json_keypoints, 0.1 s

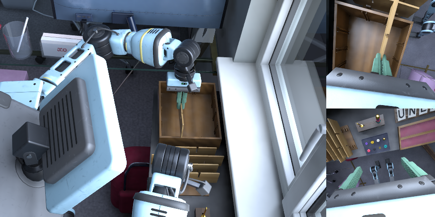R 495 -63 259, 0 0 -100, 0 -100 0, 110. L 568 386 99, 0 -24 -97, -100 0 0, 3. Base. Camera 422 -515 1228, 6 61 -79, 100 -1 7
{"right": {"points": [494.5, -62.9, 378.8, 494.7, 2.1, 258.8, 494.7, -127.9, 258.9]}, "left": {"points": [568.5, 414.6, 216.0, 556.9, 385.9, 99.4, 580.0, 385.9, 99.4]}, "base": [0.0, 0.0, 0.000]}

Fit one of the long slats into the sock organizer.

{"right": {"points": [494.5, -63.0, 378.9, 494.6, 1.9, 258.9, 494.6, -128.1, 258.9]}, "left": {"points": [568.3, 405.0, 236.8, 558.6, 388.7, 117.8, 578.6, 388.7, 117.9]}}
